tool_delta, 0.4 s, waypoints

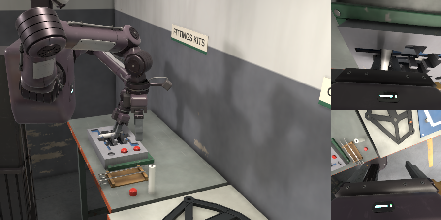R -70 471 1031, 0 100 0, 12 0 -99, 110. L -225 789 1649, -31 94 -14, 41 0 -91, 24. Base. Camera 1630, 1 37 93, 100 -3 0

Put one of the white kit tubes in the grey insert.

R500500500500500500500 L502500506500500500491 B500500500
